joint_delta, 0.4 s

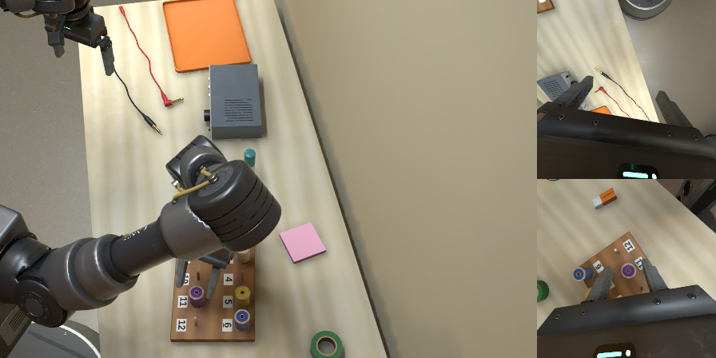R joints -23 134 12 138 -65 40 147, 237 -425 86, -50 -3 -87, -5 100 0, 52. L joints 138 -15 -123 60 -77 62 159, 527 -27 258, 0 0 -100, 0 100 0, 110. Torso joints 540. Camera -275 -755 1290, 54 21 -81, 40 -91 4

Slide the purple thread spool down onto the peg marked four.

R433485503502525435521500 L500501501501500499500500
